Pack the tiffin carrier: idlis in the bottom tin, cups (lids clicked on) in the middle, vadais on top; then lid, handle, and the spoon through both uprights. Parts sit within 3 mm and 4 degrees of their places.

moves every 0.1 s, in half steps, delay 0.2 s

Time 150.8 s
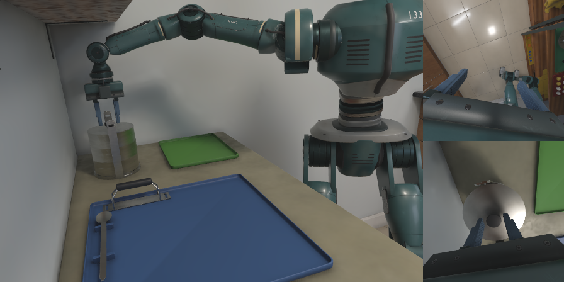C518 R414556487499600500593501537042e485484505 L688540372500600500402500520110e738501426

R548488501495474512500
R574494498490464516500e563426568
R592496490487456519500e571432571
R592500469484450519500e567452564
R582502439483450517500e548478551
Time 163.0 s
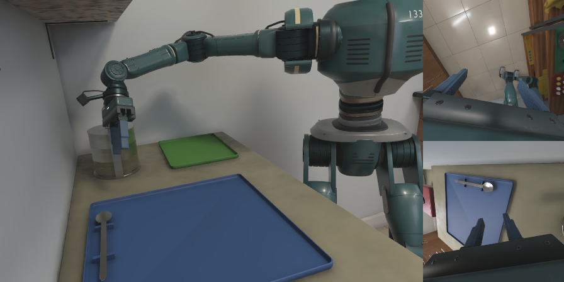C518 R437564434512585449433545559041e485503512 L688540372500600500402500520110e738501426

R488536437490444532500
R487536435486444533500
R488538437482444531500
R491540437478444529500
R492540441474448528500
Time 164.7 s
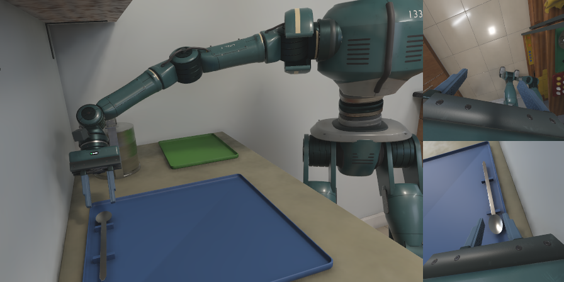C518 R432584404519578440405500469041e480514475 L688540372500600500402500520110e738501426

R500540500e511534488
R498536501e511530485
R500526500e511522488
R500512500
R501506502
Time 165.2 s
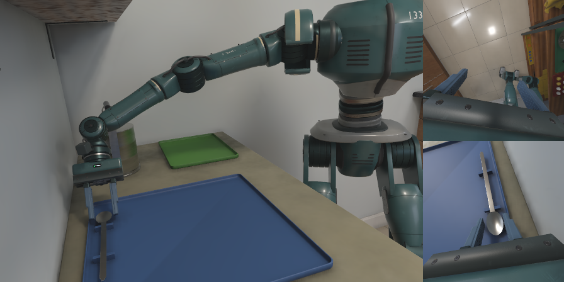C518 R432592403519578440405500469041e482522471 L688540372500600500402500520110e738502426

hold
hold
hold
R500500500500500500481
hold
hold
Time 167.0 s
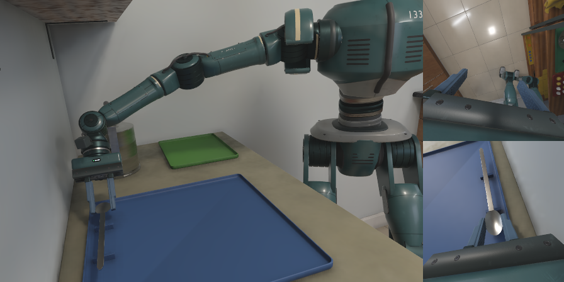C518 R432588404519578440405500469033e481519474 L688540372500600500402500520110e738501426

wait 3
R508496501
R518490500
R528486502500502500500
R534484503500506500500
R539482503500514500500
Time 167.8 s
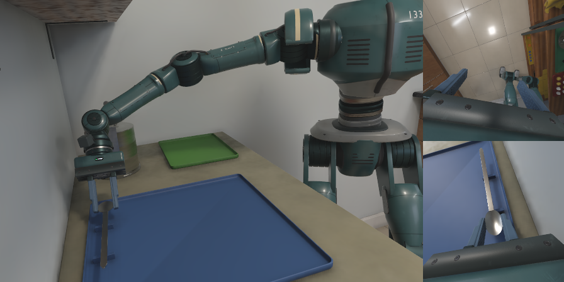C518 R435587403519578440405499469033e480517477 L688540372500600500402500520110e738501426

R542480503500520500500
R545478504499524498500
R549478503499526498500
R554478504500530500500
R555476506500534500500
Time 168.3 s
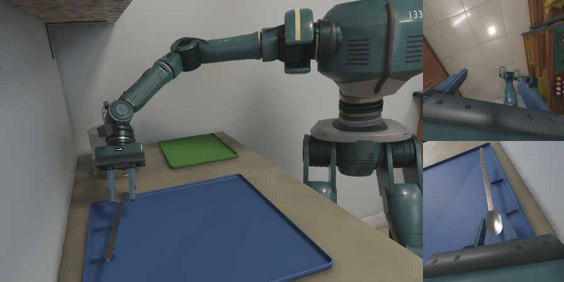C518 R446582404509578438401499485033e480508493 L688540372500600500402500520110e738501426

R548476504499534498500
R544480502499532498500
R541482502500532497500
R539482503500532497500
R535482504500534500500
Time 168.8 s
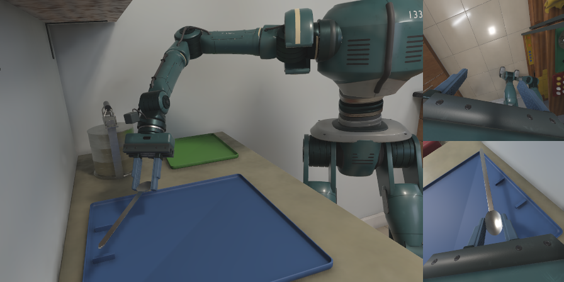C518 R459576406490578438401499515033e482499503 L688540372500600500402500520110e738501426

R535482504500538500500
R537478503500546500500
R539476506500556500500
R538474507498562501500
R534476506498564501500
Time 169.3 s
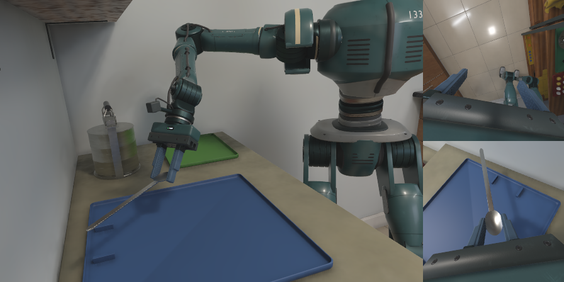C518 R469571407469578446413499549033e483497505 L688540372500600500402500520110e738501426

R528478508500566500500
R522478507500566500500
R515480508500568500500
R508482509500568500500
R501482507503568500500e501530421
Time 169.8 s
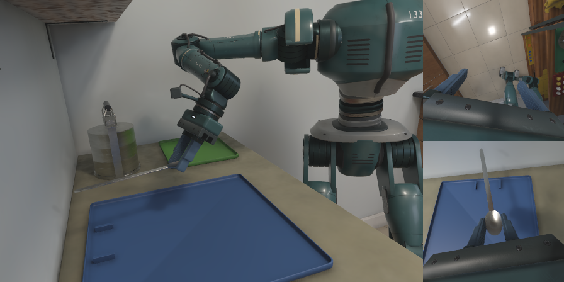C518 R476564409444578472455500589033e480505494 L688540372500600500402500520110e738501426

R495484507503568500500
R487484506501566502500
R482486507500564500500
R477486504500562500500e508508451
R473488502500558500500e507482452
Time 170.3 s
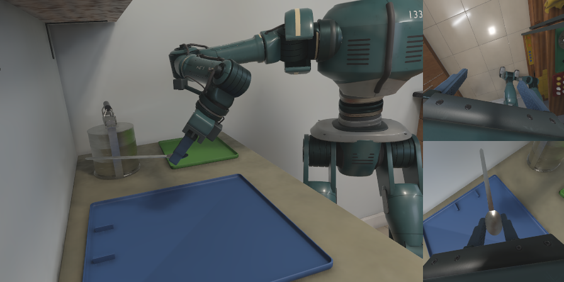C518 R474560411438578510515499599033e480513476 L688540372500600500402500520110e738501426

R466490500501556502500e505462456
R463488500500552503500e506462461
R460490500498548501500e507472465
R459492498498544501500e508482467
R458494497498540501500e508488467
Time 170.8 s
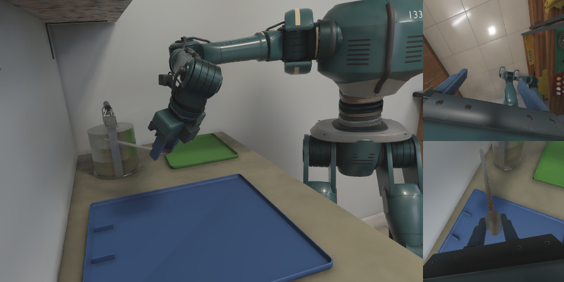C518 R466557411451578540563499578033e482509464 L688540372500600500402500520110e738501426

R459494495500536500500e511492467
R459496495500532500500e513496466
R462498495500528500500
R465498496498526501500
R466498494500522503500
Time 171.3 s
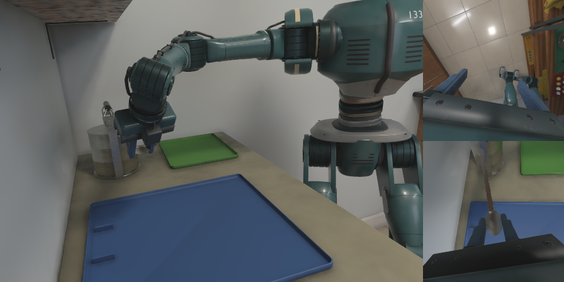C518 R455556410469578554586499551033e484505455 L688540372500600500402500520110e738501426

R469498495501514502500
R473500496500508500500
R477500498
R480498498
hold
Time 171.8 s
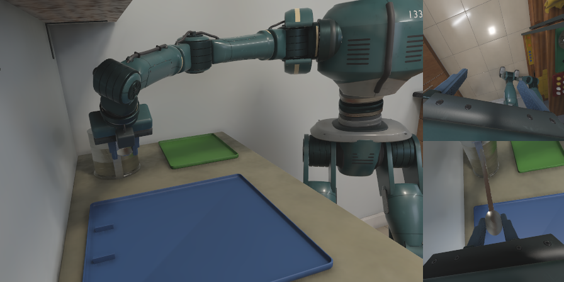C518 R447555409477578558593499538033e488506447 L688540372500600500402500520110e738501426

hold
R500500500501500502500
hold
hold
hold
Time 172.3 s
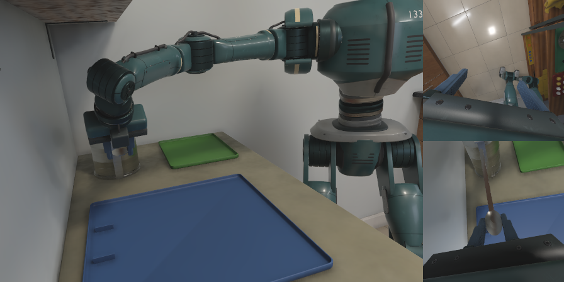C518 R445555409476578558593500538033e489506445 L688540372500600500402500520110e738501426

hold
R495500515
R491498529
R488496539
R490496535
R494498521
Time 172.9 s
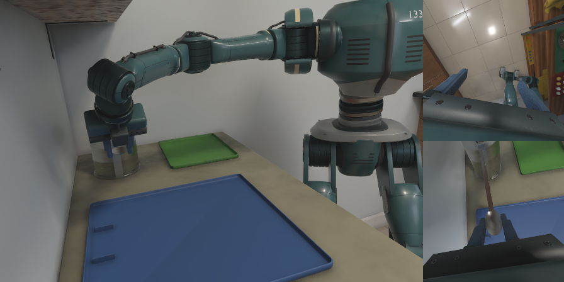C518 R443555414476578558592500538033e486506451 L688540372500600500402500520110e738501426

hold
hold
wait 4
R498500501
R495500504
R494500508
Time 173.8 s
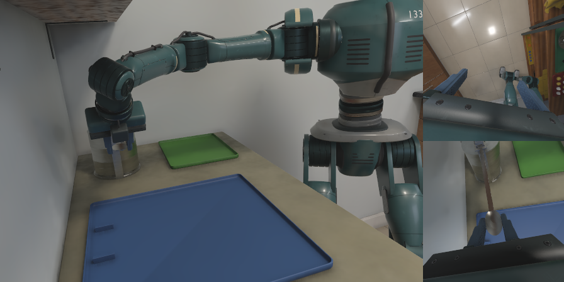C518 R443555416476578558593500538033e485506453 L688540372500600500402500520110e738501426

R495500510
R496502511
R496504511
R496504511
R496502511
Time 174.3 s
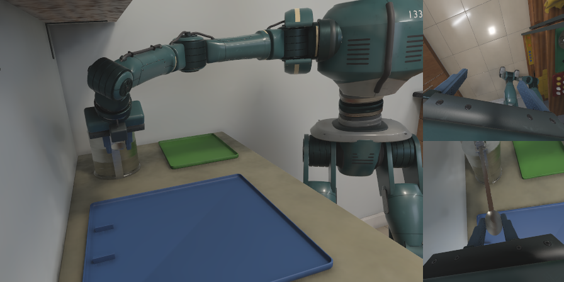C518 R442555418476578558593500538033e484506455 L688540372500600500402500520110e738501426

R496502511
R500500500
hold
hold
hold
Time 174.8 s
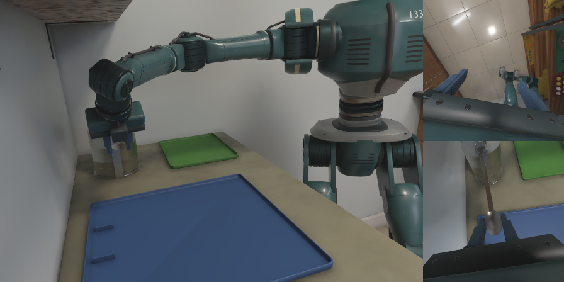C518 R441556420476578558592500538033e484506457 L688540372500600500402500520110e738501426

hold
hold
R504500492499500498500
R505498485
R507498481
R506496482497500500500
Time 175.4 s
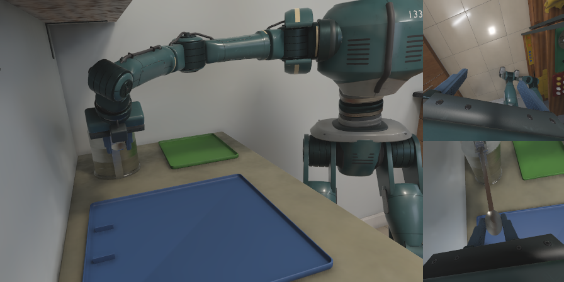C518 R441556419477578558593500538033e484506456 L688540372500600500402500520110e738501426

R504498489
hold
hold
hold
hold
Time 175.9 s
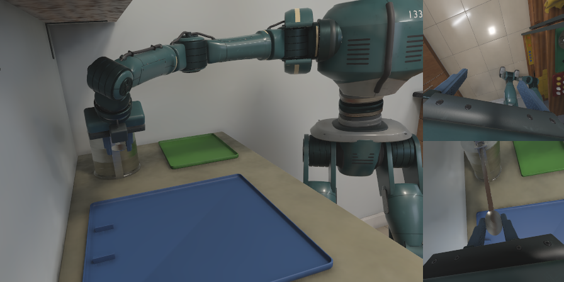C518 R443555416477579557593500538033e485506453 L688540372500600500402500520110e738501426

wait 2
R500500503503500500500
R498500507
R495500510
R495500512
R496502511
R496504511
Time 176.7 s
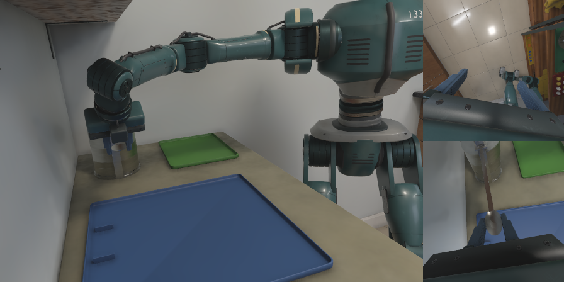C518 R442555417477578558593499538033e485506454 L688540372500600500402500520110e738501426

R500500500
R499500498
hold
R500500500
hold
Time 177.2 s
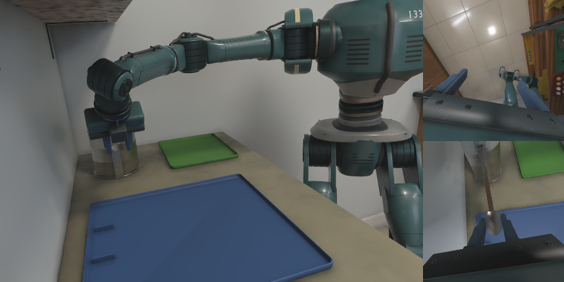C518 R442555418477578558593499538033e484506455 L688540372500600500402500520110e738501426

hold
R504500492
R507500486
R505500488
hold
hold
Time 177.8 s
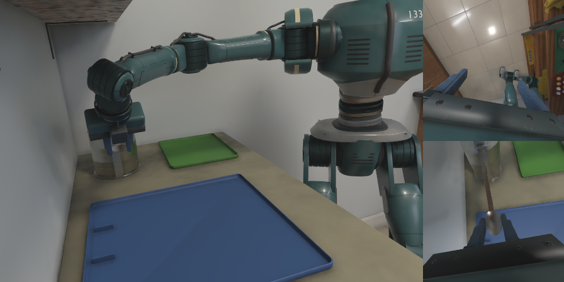C518 R443556416477578558593499538033e485506453 L688540372500600500402500520110e738501426

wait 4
R500498503
R497494505
R496494508
R495496510
R495500510
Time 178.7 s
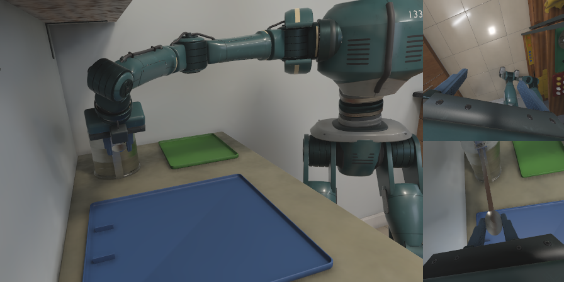C518 R442555416477578558593499538033e485506453 L688540372500600500402500520110e738501426

R495502510500502500500
R496504511
R496504511
R496502511
R496500511
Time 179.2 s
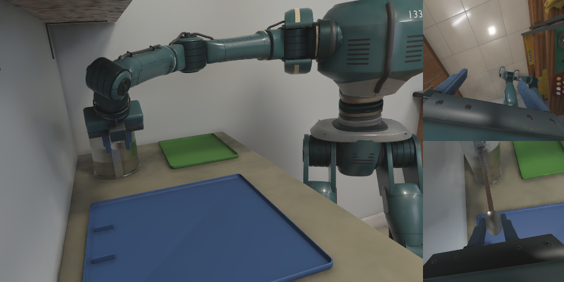C518 R441555419477578558593499537033e484506456 L688540372500600500402500520110e738501426

R496500511
hold
R498500501
hold
hold
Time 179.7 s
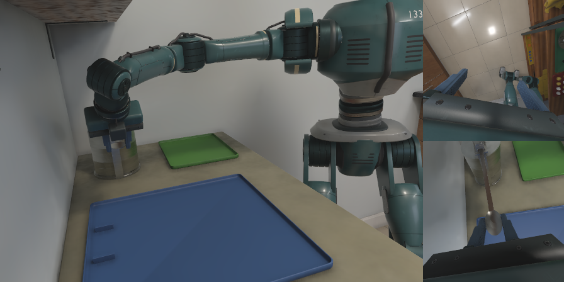C518 R440555422477578558593499537033e483506458 L688540372500600500402500520110e738501426

R493500514
R489498530
R480498551
R475500560
R472500569
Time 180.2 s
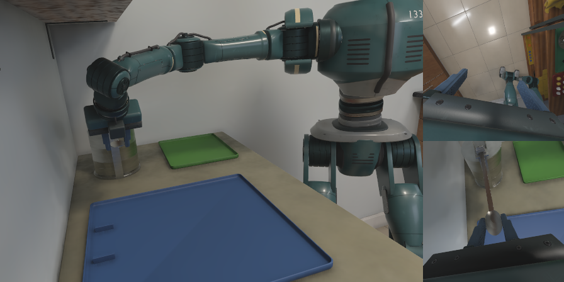C518 R439555426477578558593499537033e482506461 L688540372500600500402500520110e738501426

R473500570
R473500570
R473500567
R477500556
R484500543
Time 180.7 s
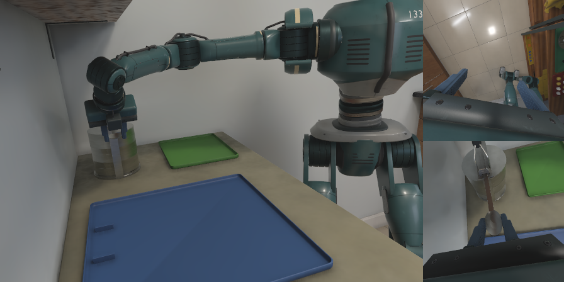C518 R432555444477578558593499537033e479506477 L688540372500600500402500520110e738501426

R491500523
hold
hold
hold
hold
hold
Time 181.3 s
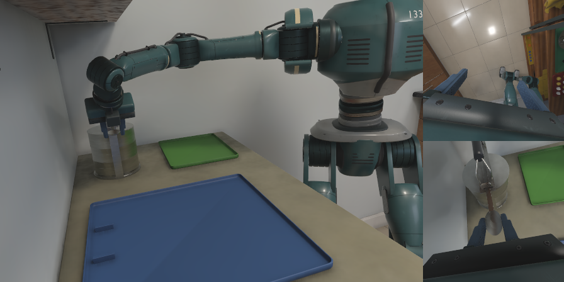C518 R429555451477578558593499537033e479506484 L688540372500600500402500520110e738501426

hold
R498500501
R497502505
R495502510
R493502511
R493500511
R496500511
R496500511
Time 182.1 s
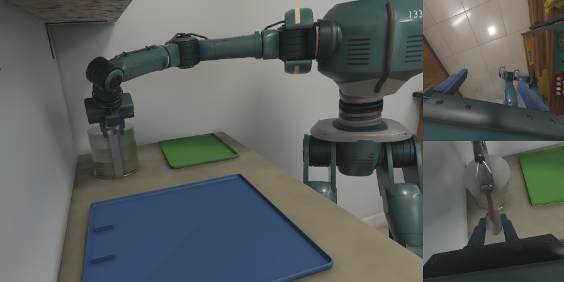C518 R428555453477578558593499537033e479506485 L688540372500600500402500520110e738501426

R496502511
R495502512
R496500511
hold
R498500501
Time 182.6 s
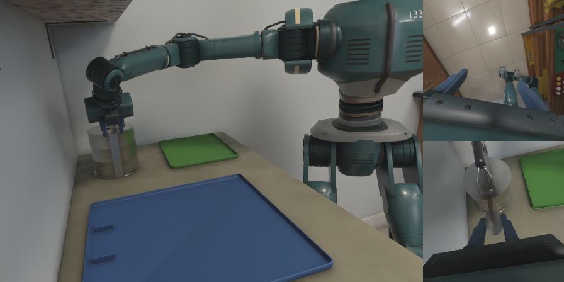C518 R426555456477578558593499537033e479505487 L688540372500600500402500520110e738501426

hold
hold
R496502511500498500500
R491502521
R489502525
R490500522
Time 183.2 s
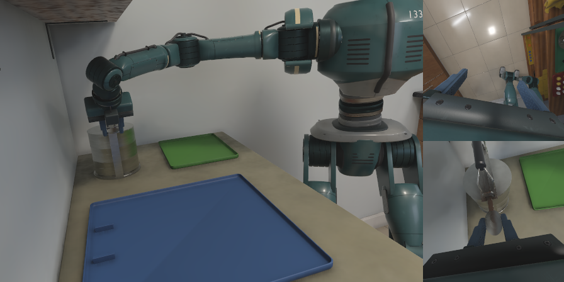C518 R426555457477578558593499538033e479505488 L688540372500600500402500520110e738501426

R493500514
R497502505499500498513
R500502500
hold
hold
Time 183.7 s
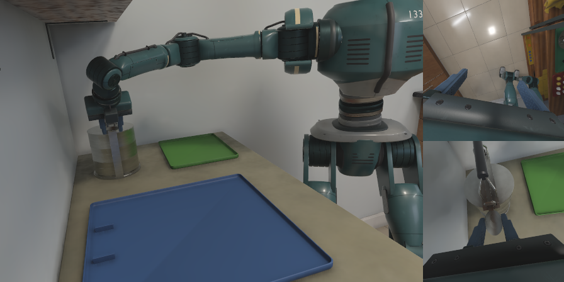C518 R424556462477578558593499538038e479505491 L688540372500600500402500520110e738501426

hold
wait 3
R504484489
R511472475500500500534
R521470451
R530476430
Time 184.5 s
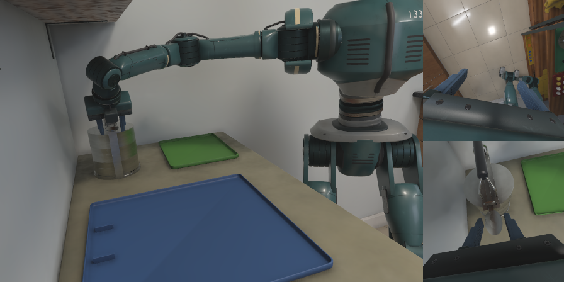C518 R424555461477578558593499538046e479505491 L688540372500600500402500520110e738501426

R536490412
R539504407e502498425
R533510422e504498436
R523508447e505498456
R511504475
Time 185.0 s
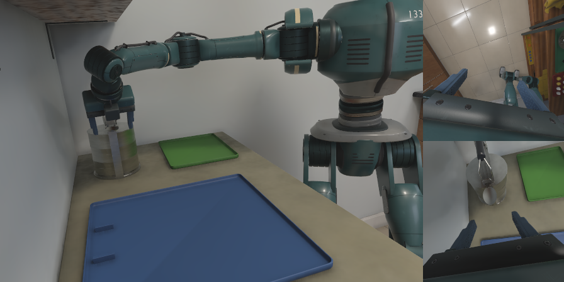C518 R432550442477578558593499538080e479505477 L688540372500600500402500520110e738501426

hold
hold
hold
hold
hold
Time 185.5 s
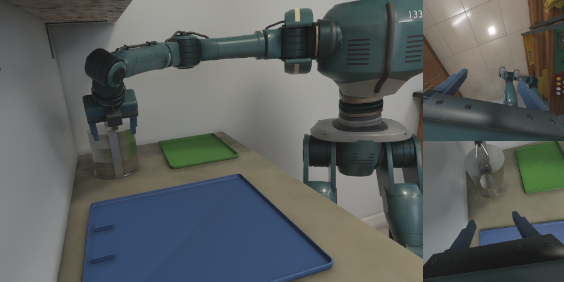C518 R435551435477578558593499538080e480505471 L688540372500600500402500520110e738501426

hold
hold
hold
hold
hold
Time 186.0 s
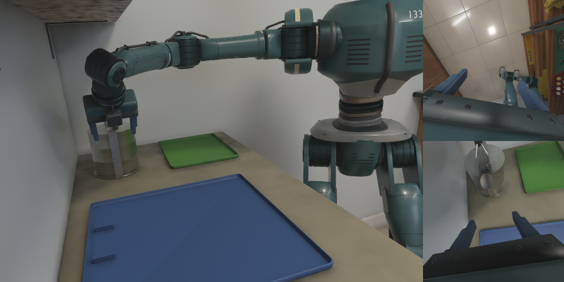C518 R435551435477578558593499538080e480505471 L688540372500600500402500520110e738501426

done
